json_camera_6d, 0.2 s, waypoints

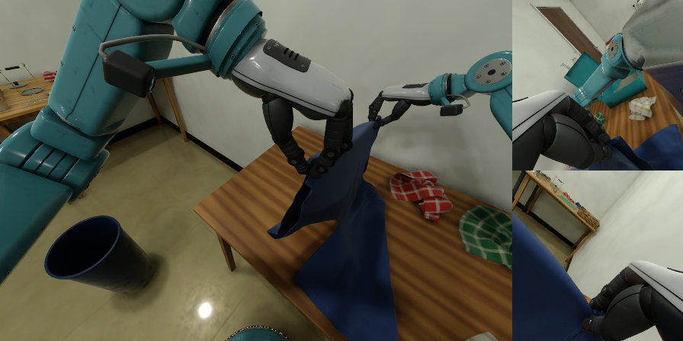R 342 -140 525, -14 54 83, -55 -74 39, 0, tips 15 37 124, 21 49 125, 5 51 125. L 66 -6 222, 24 72 65, -93 -2 37, 0, tips 14 -40 125, 21 -54 125, 5 -54 125. Base. Head -6 46. Camera 552, 0 -70 -72
{"right": {"position": [0.342, -0.140, 0.525], "rotation": [-0.821, 0.406, -0.403, -0.554, -0.738, 0.386], "gripper": 0.000, "thumb": [0.015, 0.037, 0.124], "index": [0.021, 0.049, 0.125], "middle": [0.005, 0.051, 0.125]}, "left": {"position": [0.066, -0.006, 0.222], "rotation": [-0.285, 0.690, -0.665, -0.927, -0.024, 0.373], "gripper": 0.000, "thumb": [0.014, -0.040, 0.125], "index": [0.021, -0.054, 0.125], "middle": [0.005, -0.054, 0.125]}, "base": [0.000, 0.000, 0.000], "head": [-0.099, 0.800]}

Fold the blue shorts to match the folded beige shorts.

{"right": {"position": [0.354, -0.159, 0.494], "rotation": [-0.826, 0.400, -0.398, -0.544, -0.752, 0.372], "gripper": 0.000, "thumb": [0.019, 0.067, 0.111], "index": [0.018, 0.030, 0.115], "middle": [0.005, 0.041, 0.120]}, "left": {"position": [0.078, -0.024, 0.186], "rotation": [-0.251, 0.697, -0.671, -0.923, 0.036, 0.383], "gripper": 0.000, "thumb": [0.019, -0.070, 0.109], "index": [0.019, -0.035, 0.116], "middle": [0.005, -0.044, 0.120]}, "base": [0.000, 0.000, 0.000], "head": [-0.096, 0.799]}
